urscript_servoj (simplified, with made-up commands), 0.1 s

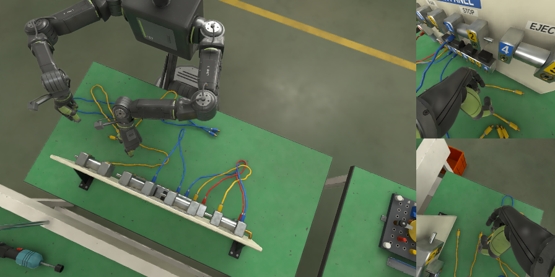R joints 98 34 -77 87 -99 103 -26, 564 -150 1082, 33 52 -79, -3 -83 -56, 14, tips 17 26 106, 17 67 108, 7 43 74, -10 40 66, -22 39 59. L joints 99 21 -96 92 -115 85 -43, 575 41 1001, 22 -41 -88, -57 -79 22, 15, tips 17 -26 106, 17 -68 107, 6 -44 74, -10 -41 66, -21 -39 59. Torso joints 400. Base. Camera 653 462 2110, -22 -9 -97, -39 92 0
right: servoj([1.7132, 0.5865, -1.3434, 1.5263, -1.7259, 1.8021, -0.4498])
right: rq_move(217)
right: set_thumb([0.017, 0.026, 0.106])
right: set_index([0.017, 0.067, 0.108])
right: set_middle([0.007, 0.043, 0.074])
right: set_ring([-0.010, 0.040, 0.066])
right: set_little([-0.022, 0.039, 0.059])
left: servoj([1.7280, 0.3692, -1.6714, 1.6058, -2.0002, 1.4916, -0.7435])
left: rq_move(216)
left: set_thumb([0.017, -0.026, 0.106])
left: set_index([0.017, -0.068, 0.107])
left: set_middle([0.006, -0.044, 0.074])
left: set_ring([-0.010, -0.041, 0.066])
left: set_little([-0.021, -0.039, 0.059])
set_torso([0.400])
set_base([0.000, 0.000, 0.0000])

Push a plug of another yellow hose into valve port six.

right: set_ring([-0.010, 0.040, 0.067])
right: set_little([-0.021, 0.040, 0.059])
left: servoj([1.6708, 0.2725, -1.7247, 1.5012, -2.1185, 1.3774, -0.8069])
left: set_index([0.018, -0.068, 0.108])
left: set_ring([-0.010, -0.041, 0.065])
left: set_little([-0.021, -0.040, 0.059])
set_base([0.000, 0.000, -0.0002])
